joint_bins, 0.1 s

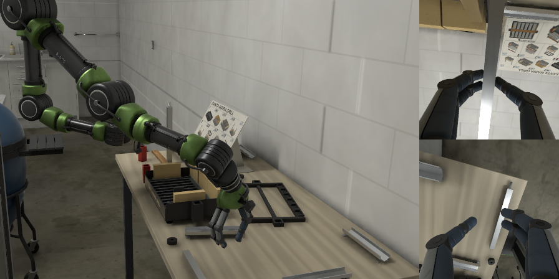R joints 48 46 32 35 -65 101, 554 -675 144, -7 -7 -100, -94 -32 8, 42, tips 0 -30 145, 12 29 146, -12 29 146. L joints -32 -9 90 -85 -69 0, 573 118 215, 99 -3 -17, 3 100 -1, 13, tips 0 15 144, 12 -15 146, -12 -15 146. Torso joints 794. Base. Camera 134 -1739 728, 31 91 -26, 95 -31 2

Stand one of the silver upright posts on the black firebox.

128 128 128 128 128 128 85 128 128 128 128 128 128 128 128 128 128 128 126 127 128 130 0 128 128 128 128 128 128 128 128 128 128 128 128 128
